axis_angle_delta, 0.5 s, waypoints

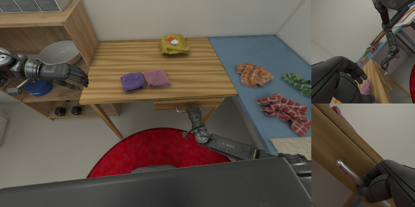R 454 -240 690, 66 -2 -75, 75 -2 66, 0, tips 13 40 102, 18 46 105, 3 40 103, -10 44 102, -23 53 92. L 452 245 982, 8 -43 -90, 5 90 -43, 31, tips 13 -18 104, 18 -61 105, 3 -61 105, -11 -61 102, -23 -63 91. Base. Head -6 57. Camera 124 -7 1332, 53 -5 -84, -10 -100 0

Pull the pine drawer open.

right position: -1.9 0.1 0.3; rotation: 0.33 -0.73 -0.60 0.4; thumb: 0.4 2.1 -1.2; index: -0.1 -1.6 -0.7; middle: 0.1 -0.4 -0.2; ring: 0.0 -0.3 -0.2; little: 0.1 -0.3 -0.1
left position: -0.1 0.0 0.0; gripper: 3.0; thumb: 0.0 0.0 0.0; index: 0.0 0.0 0.0; middle: 0.0 0.0 0.0; ring: 0.0 0.1 0.0; little: 0.0 0.0 0.0
base: 0.0 0.0 0.0
head: 0.0 -0.1
